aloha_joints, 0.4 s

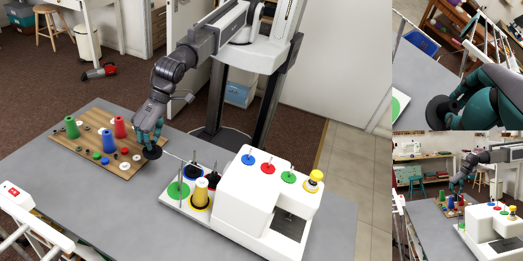R joints -7 87 111 -5 -50 8, 747 88 206, 0 -1 -100, 100 1 0, 16, tips 15 30 122, 24 63 122, 6 57 122, -8 29 64, -17 30 57. Torso joints 694. Base. Camera 1201 523 798, -65 -39 -65, -56 82 6
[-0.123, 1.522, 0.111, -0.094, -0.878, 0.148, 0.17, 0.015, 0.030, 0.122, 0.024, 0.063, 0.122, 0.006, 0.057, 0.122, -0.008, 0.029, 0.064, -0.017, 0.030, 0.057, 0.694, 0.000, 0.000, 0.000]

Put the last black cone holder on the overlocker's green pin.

[-0.242, 1.500, 0.113, -0.114, -0.857, 0.198, 0.01, 0.014, 0.039, 0.119, 0.023, 0.061, 0.122, 0.006, 0.052, 0.120, -0.008, 0.029, 0.063, -0.016, 0.031, 0.057, 0.694, 0.000, 0.000, 0.000]
